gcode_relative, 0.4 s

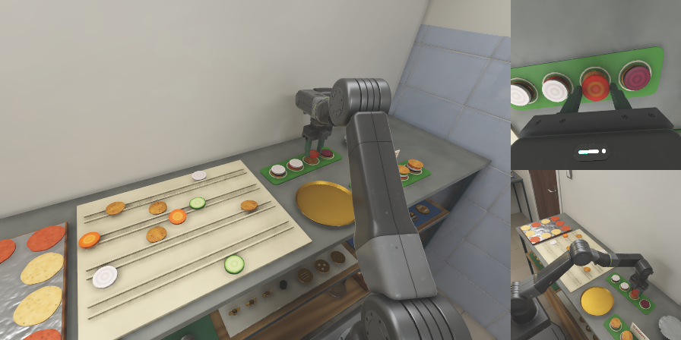R 678 -335 48, 0 0 -100, 0 -100 0, 53. Base. Camera 44 319 601, 69 -41 -60, -49 -87 3

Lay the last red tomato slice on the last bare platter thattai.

G91 G1 X0.6 Y1.7 Z-0.2 A0.0 B0.0 C0.0 S52.5
